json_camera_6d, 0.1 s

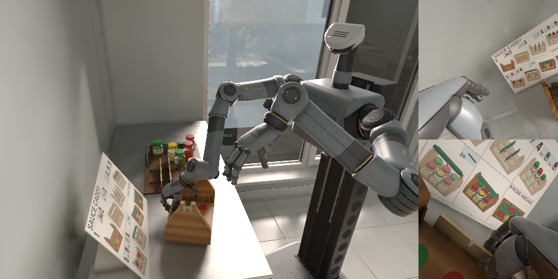R -154 282 1154, -3 87 49, -100 -6 5, 3, tips 17 37 124, 24 56 125, 6 56 125, -13 40 67. L 103 81 765, -2 89 45, 90 -17 39, 96, tips 17 13 122, 29 -106 123, 6 -107 125, -18 -107 121. Camera 811, 2 -89 -45
{"right": {"position": [-0.154, 0.282, 1.154], "rotation": [-0.069, 0.490, -0.869, -0.997, -0.056, 0.048], "gripper": 0.003, "thumb": [0.017, 0.037, 0.124], "index": [0.024, 0.056, 0.125], "middle": [0.006, 0.056, 0.125], "ring": [-0.013, 0.040, 0.067]}, "left": {"position": [0.103, 0.081, 0.765], "rotation": [-0.428, -0.415, 0.803, 0.904, -0.174, 0.391], "gripper": 0.096, "thumb": [0.017, 0.013, 0.122], "index": [0.029, -0.106, 0.123], "middle": [0.006, -0.107, 0.125], "ring": [-0.018, -0.107, 0.121]}}

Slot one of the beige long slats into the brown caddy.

{"right": {"position": [-0.155, 0.281, 1.154], "rotation": [-0.069, 0.490, -0.869, -0.997, -0.056, 0.048], "gripper": 0.000, "thumb": [0.019, 0.056, 0.118], "index": [0.023, 0.049, 0.122], "middle": [0.006, 0.048, 0.122], "ring": [-0.013, 0.040, 0.064]}, "left": {"position": [0.103, 0.081, 0.765], "rotation": [-0.428, -0.414, 0.803, 0.904, -0.174, 0.391], "gripper": 0.096, "thumb": [0.017, 0.013, 0.122], "index": [0.029, -0.106, 0.123], "middle": [0.006, -0.107, 0.125], "ring": [-0.018, -0.107, 0.121]}}
